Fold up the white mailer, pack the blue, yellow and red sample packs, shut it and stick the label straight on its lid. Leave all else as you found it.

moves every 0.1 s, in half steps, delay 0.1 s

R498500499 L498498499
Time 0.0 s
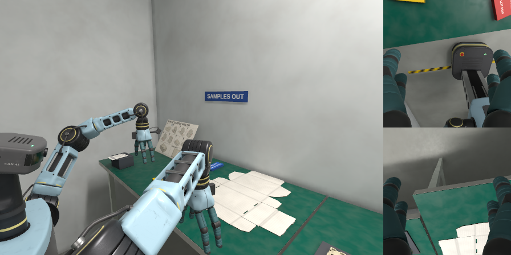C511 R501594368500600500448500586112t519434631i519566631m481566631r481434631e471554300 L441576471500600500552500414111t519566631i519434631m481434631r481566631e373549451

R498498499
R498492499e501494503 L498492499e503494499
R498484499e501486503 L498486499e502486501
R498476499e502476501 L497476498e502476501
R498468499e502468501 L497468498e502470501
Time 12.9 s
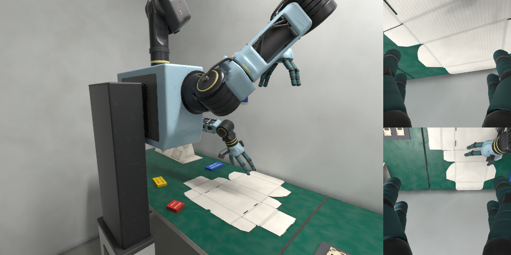C511 R584494445500600500436500577112t519434631i519566631m481566631r481434631e564454372 L559595479538592511463504593111t519566631i519434631m481434631r481566631e473535512

L400528472471452558500e494536475
L421516475479466547500e497526480
L446508482486478532500
L467504490493488520500
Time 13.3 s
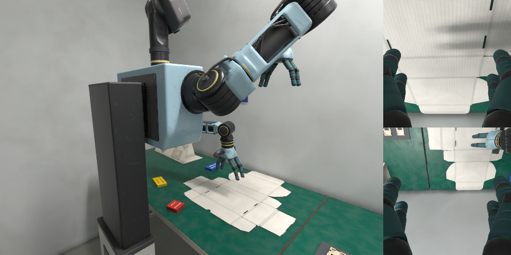C511 R584494445500600500436500577112t519434631i519566631m481566631r481434631e564454372 L542600475504600501437502578111t519566631i519434631m481434631r481566631e471542508

hold
hold
hold
L498498499
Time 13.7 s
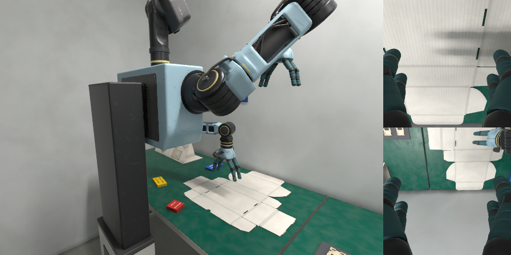C511 R584494445500600500436500577112t519434631i519566631m481566631r481434631e564454372 L540601474500600500435500576111t519566631i519434631m481434631r481566631e471542508

hold
hold
hold
L496498499
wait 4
R494506505503496502500
R488518516507486508500
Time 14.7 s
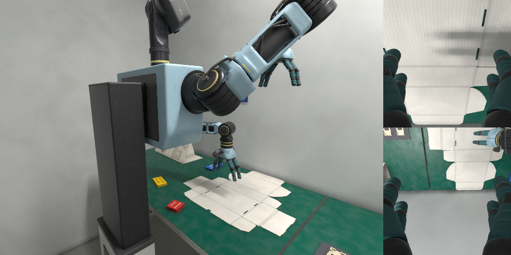C511 R584494445500600500436500577112t519434631i519566631m481566631r481434631e564454372 L540601474500600500435500576111t519566631i519434631m481434631r481566631e471542508

R479536532514474515500
R468556546521460526500
R454574561530450533500e537548511
R442586574543440540500e544560508
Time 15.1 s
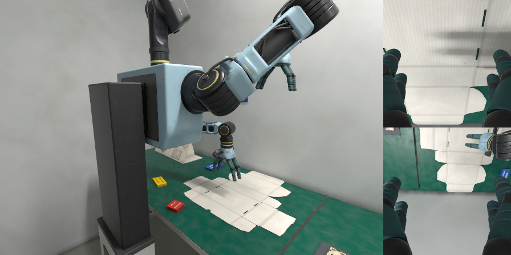C511 R581500451490599507425488565112t519434631i519566631m481566631r481434631e568459374 L540600474500600500435500576111t519566631i519434631m481434631r481566631e471542508

R427590583559434545500e549574505
R417588590574434548500e554592501
R413582592588440549500e554608495
R417572590601452546500e550620487
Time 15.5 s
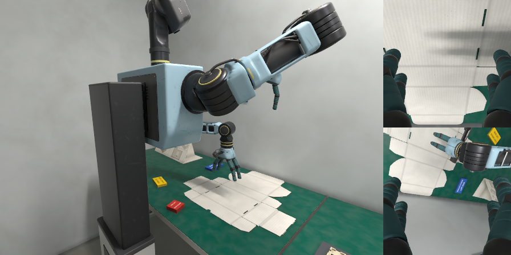C511 R569515465461588528415454526112t519434631i519566631m481566631r481434631e576472374 L540600474500600500435500576111t519566631i519434631m481434631r481566631e471542508

R432560587611468539500e542630477
R457550577614490528500e534638465
R491550566612516517500e522640451
R527558548602540504500e507640440
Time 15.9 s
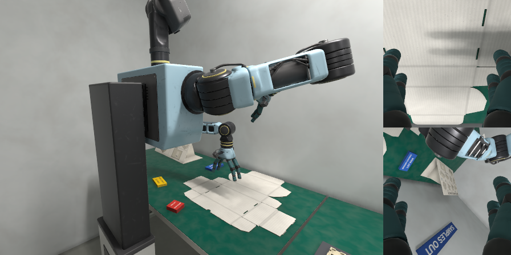C511 R559524480438550560426437476112t519434631i519566631m481566631r481434631e582493370 L540600474500600500435500576111t519566631i519434631m481434631r481566631e471542508

R561582526584562488500e494632428
R590614498557576471500e482620421
R605656461527584455500e470610414
R606698420492584441500e460592410
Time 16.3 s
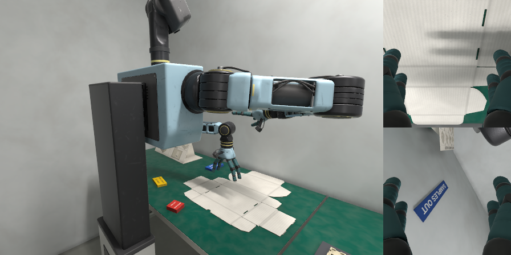C511 R567534486459520589417452472112t519434631i519566631m481566631r481434631e582508362 L540601474500600500435500576111t519566631i519434631m481434631r481566631e471542508

R586734377459574431500e453576409
R547754342429554429500e453558419
R491752326406528432500e460544440
R428730330392500444500e471538468
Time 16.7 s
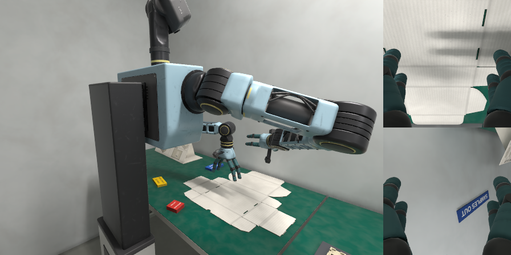C511 R583574466512542590402490518112t519434631i519566631m481566631r481434631e573523344 L540600474500600500435500576111t519566631i519434631m481434631r481566631e471542508

R373690349389474458500e486536499
R335646370390452472500e497536528
R318602383398436486500
R319564391408428493500
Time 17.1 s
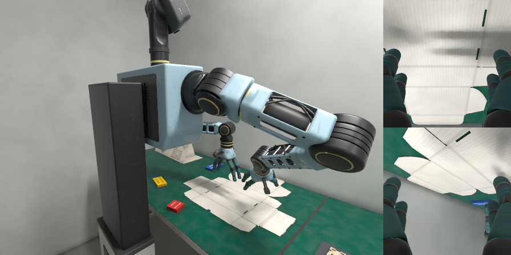C511 R565605442518582554402520501112t519434631i519566631m481566631r481434631e571529345 L540600474500600500435500576111t519566631i519434631m481434631r481566631e471542508

R337534394418424499500
R364512402430426503500
R392500414442434504500
R421494428454446505500
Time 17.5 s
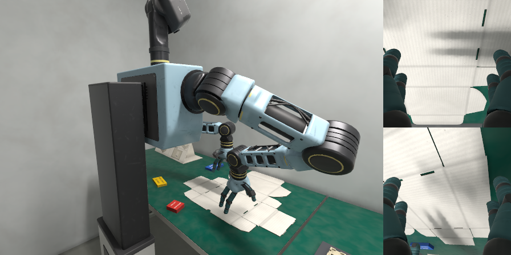C511 R539612425504598519411512455112t519434631i519566631m481566631r481434631e572532353 L540601474500600500435500576111t519566631i519434631m481434631r481566631e471542508

R445492446466460502500
R470494467479476502500e506502525
R484496485
hold
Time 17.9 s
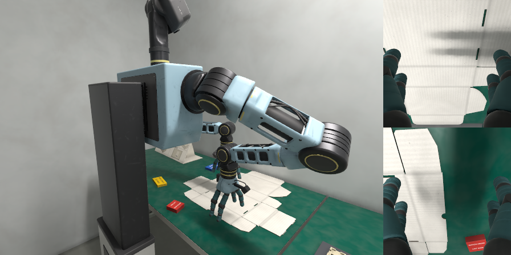C511 R531611417500600502423502437112t519434631i519566631m481566631r481434631e573534356 L540601474500600500435500576111t519566631i519434631m481434631r481566631e471542508

R496498499497498500500
hold
hold
R466514505499500502500 L502540501501498498500
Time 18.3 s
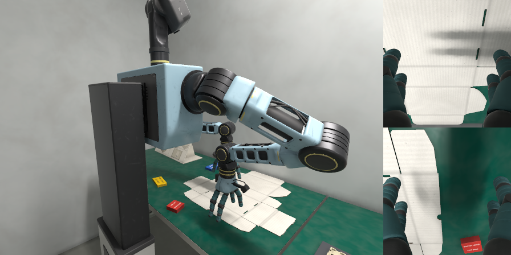C511 R530611416500600500424500435112t519434631i519566631m481566631r481434631e573533358 L540600474500600500435500576111t519566631i519434631m481434631r481566631e471542508

R436528509498500503500 L504580501
R409538514 L509614502
R401542515496498505500 L509620502
R398542516496498505500 L506598502
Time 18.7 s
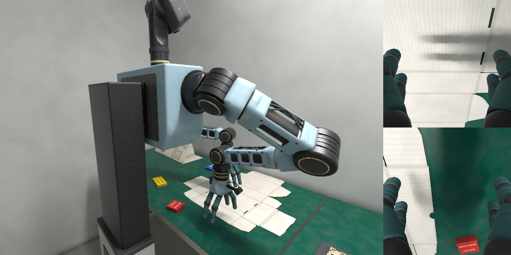C511 R521615418499600498424498435112t519434631i519566631m481566631r481434631e570541366 L541613474499600500435499576111t519566631i519434631m481434631r481566631e472546503

R404542515496498505500 L502568501
R430536510 L498544499
R459532504 L498532499
R484528501 L498530499
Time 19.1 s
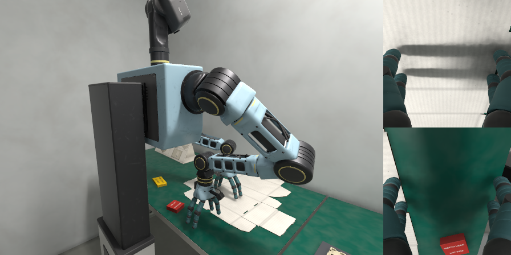C511 R507621420497600496425495435112t519434631i519566631m481566631r481434631e564549373 L542624474500600500435500576111t519566631i519434631m481434631r481566631e473548500

R496526499 L498528499
R501518498 L498524499
L497522500
Lt500498501r500498501
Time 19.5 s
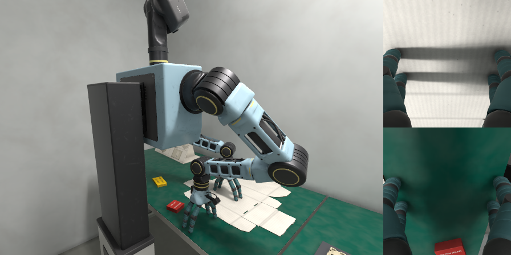C511 R505626420496600497425495434112t519434631i519566631m481566631r481434631e563550374 L542626474501600500435500576111t519568630i519434631m481434631r481568630e473549498

hold
R502500501
Lt500497501r500497501
hold
R502502501 Lt500496501
R502504501 Lr500496501
Lt500496502r500496502
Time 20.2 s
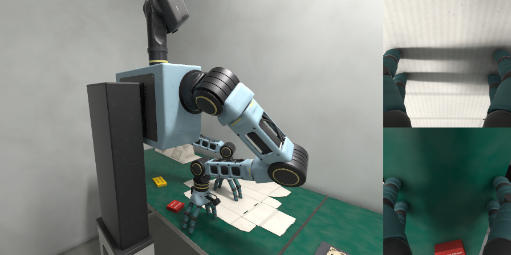C511 R505626420497600497425495434112t519434631i519566631m481566631r481434631e563550374 L542626474501600500435500576111t519567630i519434631m481434631r481567630e473549499

hold
hold
R508502506 Li500501501r500496502
R515502514 Lt500496502
R521502518 Lr500495502
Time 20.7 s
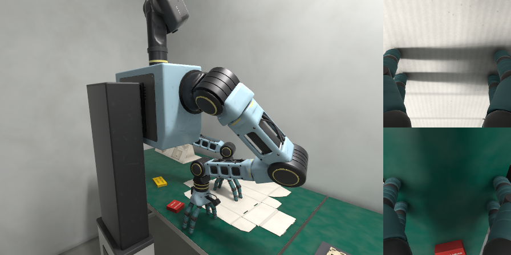C511 R506626421497600497425496434112t519435631i519566631m481566631r481435631e563550374 L542626474501600500435500576111t519567631i519433631m481434631r481567631e473549498

R524502521
R518502516r500498499 Lt500495502
R513502512t500497499
R511496508t500494498r500494498 Lm500501501
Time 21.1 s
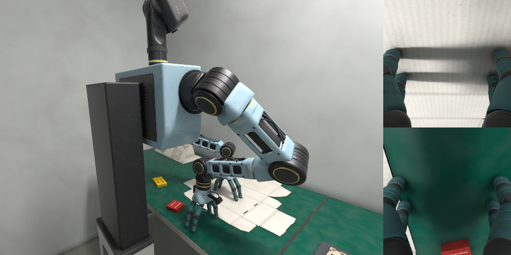C511 R508626423497600497425496435111t519439633i519566631m481566631r481439633e563550374 L542626474501600501435500576111t518567631i519433631m481434631r481567631e473549498

R510490507500500500500t500492497r500492497
R510488507501500498500t500491497r500491497 Li500502501r500495502
R508486506505500496500t500490496r500490496
R510484507506500495500t500489496r500489496
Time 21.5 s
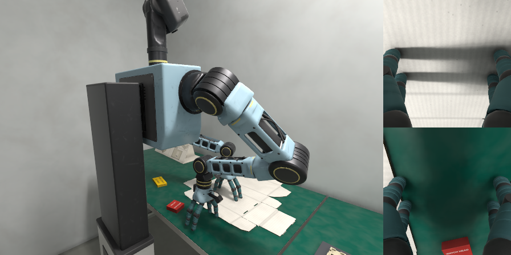C511 R508624423497600497424496435110t519440633i519566631m481566631r481439633e564549374 L542626474501600501435500576111t519566631i519433631m481433631r481566631e473549498

R511482508508500493500t500488495r500488495
R513480510508500489500t500487495r500487495
R515478514514500485500t500486494r500487495 Lt500495501
R520478517518500479500t500485493r500486494 Lr500495502
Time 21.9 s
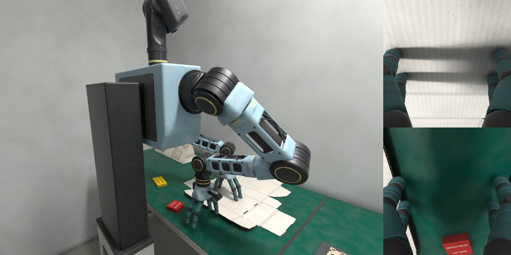C511 R508622423500600500424500435111t519438633i519566631m481566631r481438633e564549374 L542626474501600501435500576111t519566631i519433631m481433631r481566631e473549498

R523478522522500477500r500486494 Li500503500m500502500
R523486522518500479500t500485493r500485493
Rt500485493r500485493 L498522499499500502500i500503501
hold
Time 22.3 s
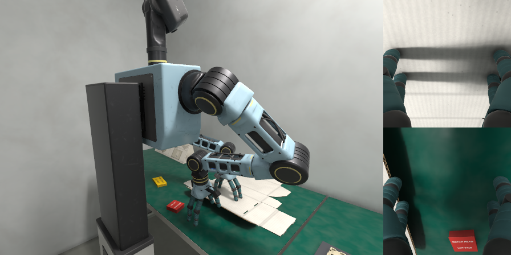C511 R510617425513598511425517436112t519433630i519566631m481566631r481433631e564549374 L542626474501600501435500576111t518566631i519433630m481433631r481566631e473549498

Lt500495502i500503502m500502501
hold
Rt500503502r500493497 Li500504502r500494502
R503502502492500507500t500509505r500494497
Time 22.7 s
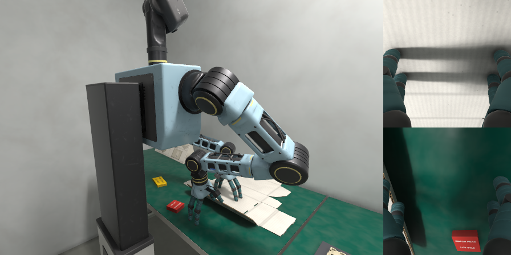C511 R511617425515598513426520436112t519423625i519566631m481566631r481430629e564549374 L542626474501600501435500576111t518566631i519433631m481434631r481567631e473549498

R492492491488500513500t500510505r500494497
R480496483481500518500t500508504r500493497 Lt501495503
R471512473479500522500r500501500
R472534474482500521500t500502501r500506503 Lm500502501
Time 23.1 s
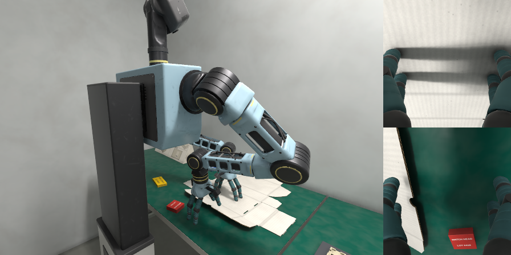C511 R509617423508599507425511435112t519433631i519566631m481566631r481426627e564549374 L542626474501600500435500576111t519567631i519434631m481434631r481567631e473549499

R480550483485500516500r500508504 Lt500494502
R495546496490500513500t500500499
R507532508r500503501 Lm500502502
R518510516501500498500 Lt500494502r500493502
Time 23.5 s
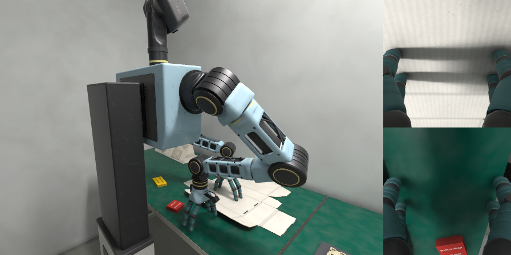C511 R506624421500600499424499435112t519435631i519566631m481566631r481433631e563550373 L542626474500600500435500576111t519566631i519434631m481434631r481567631e473549498

R521494518511500488500
R524484521520500477500 Lm500503501
R527482521527500471500 Li500505502
R534482528530500467500
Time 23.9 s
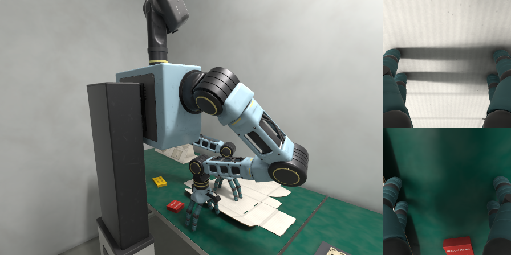C511 R509623424509599507425511435112t519436631i519566631m481566631r481436632e563550374 L542626474501600500435500576111t519566631i519433631m481433631r481566631e473549498

R541482536529500469500t500497500 Lt500494502r500494503
R547482543523500472500r500497499 Lm500504501
R551480546518500479500t500496499r500496499
R555482547t500495498r500495498
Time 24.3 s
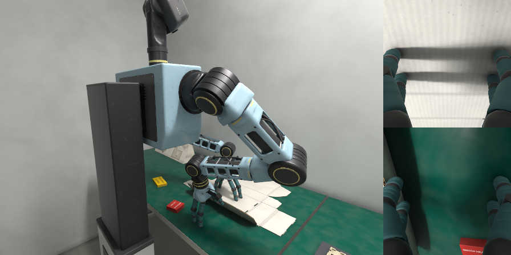C511 R516620430524595521428532438112t519436632i519566631m481566631r481436632e563550375 L542626474501600500435500576111t519566631i519434631m481434631r481567631e473549498

R557486548504500495500
R555494547499500502500r500494498
R552502547496500505500t500494497
R547508541495500506500t500494497r500494498
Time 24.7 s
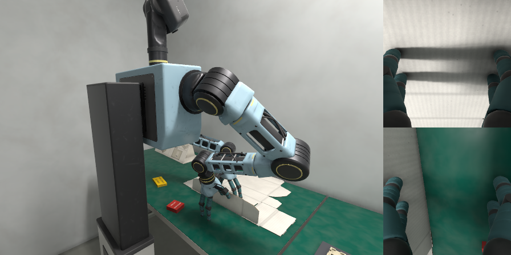C511 R524618437525594522429533438112t519435632i519566631m481566631r481435632e566547376 L542626474501600500435500576111t519566631i519434631m481434631r481567631e473549498

R537512533495500506500 Lr500493502
R520488517494500508500r500496498
R497446498490500510500
R505408474490514513500t500505502i500495502m500495502r500505501 Lt500493502
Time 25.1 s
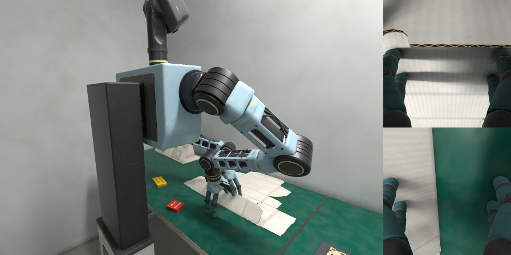C511 R528618440522596519428529437112t519431630i519566631m481566631r481432631e567545377 L542626474501600500435500576111t519566631i519434631m481434631r481566631e473549498

R536394452493538512500t500513504i500485504m500485504r500517504 Lr500492502
R581402443498560513500t500522506i500470506m500470506r500531507 Lr500492503
R617418445499574512500t500530504i500456502m500456502r500545503
R640438458499578512500t500498498i500506497m500506497r500495497 Li500506502
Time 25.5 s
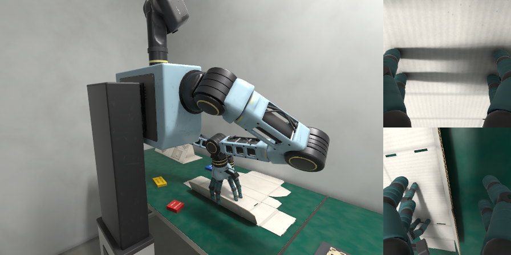C511 R534602433518597513414522453085t519447635i519548636m481548636r481451636e572539370 L542626474501600500435500576111t519566631i519433631m481434631r481566631e473549498

R653458473499580512500t500490495i500517494m500517494r500484494 Lt500493503
R661480486500580510500t500496497i500507495m500508495r500493495e512444441 Lm500504502
R664500499500580510500t500501498i500505496m500505496r500495496e509460469
R664520509500580510500t500496499i500507498m500507498r500493498
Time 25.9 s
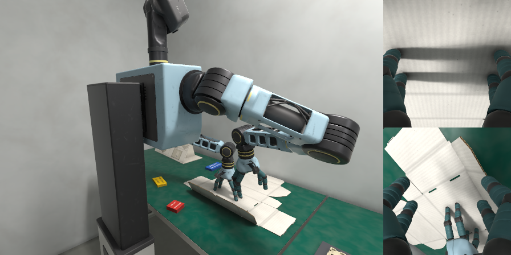C511 R559595428516599505401516495085t519448632i519549633m481549633r481451632e575528356 L542626474501600500435500576111t519566631i519434631m481434631r481567631e473549499

R661536516500578510500t500493499
R654552521500578510500
R648566524501578508500
R639584525501580508500
